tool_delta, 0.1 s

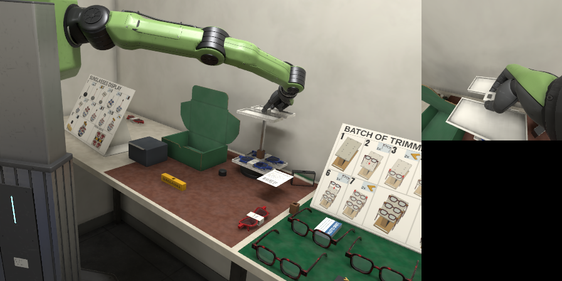R 234 315 1261, -52 75 41, 65 4 76, 11, tips 15 28 124, 15 63 126, 6 45 63, -10 43 55. Base. Camera 578, 2 34 94, 100 -7 0

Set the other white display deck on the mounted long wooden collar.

R497500504500500500489t502520494i503480493m500500501r500500500 B500500500
